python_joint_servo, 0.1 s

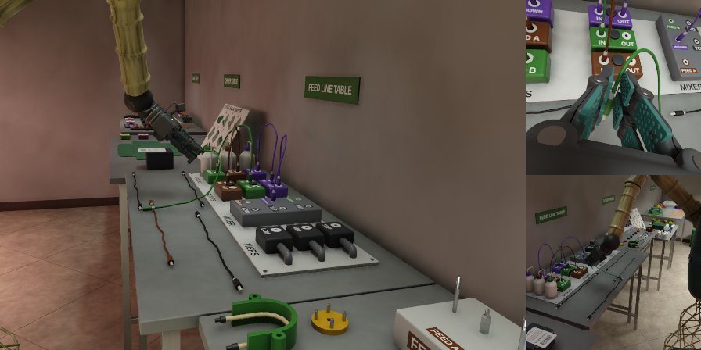R joints 134 0 32 113 77 58 -41, 761 -49 144, 61 -40 -68, -54 -84 1, 12. Torso joints 623. Camera 214 -1279 378, 54 82 -22, 84 -54 4
arm.servo_j([2.337, -0.006, 0.562, 1.978, 1.341, 1.014, -0.710])
arm.gripper.move(0.012)
torso.move(0.623)

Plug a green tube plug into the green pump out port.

arm.servo_j([2.344, 0.041, 0.478, 2.021, 1.138, 0.967, -0.670])
arm.gripper.move(0.011)
